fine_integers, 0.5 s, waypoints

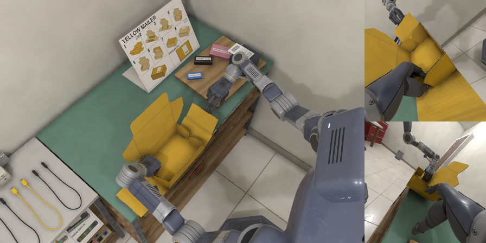R 542 -298 867, 3 41 -91, 4 91 41, 96, tips 16 -12 123, 23 104 125, 6 106 125, -10 40 66, -22 39 59. L 571 103 796, 10 -1 -100, -3 100 -1, 0, tips 15 -45 122, 21 -59 124, 4 -59 124, -12 -59 121, -28 -60 109. Base. Camera 148 424 2039, 33 -41 -85, -78 -63 0
54211,-29756,86651,622,30539,6534,9600,1551,-1245,12280,2327,10383,12495,617,10596,12481,-961,4024,6603,-2152,3912,5946,57086,10272,79638,-529,30441,-194,0,1497,-4538,12232,2072,-5900,12353,429,-5934,12441,-1202,-5931,12127,-2772,-6040,10899,0,0,0

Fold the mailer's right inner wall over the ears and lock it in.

54217,-28736,86358,530,30615,6825,9600,1541,-1269,12335,2362,10615,12478,619,10590,12562,-961,3972,6640,-2132,3856,5961,56916,10309,78638,-448,30515,-76,0,1651,-5463,11898,2079,-5631,12330,433,-5812,12396,-1285,-5883,12073,-2703,-6122,10894,-2,8,7
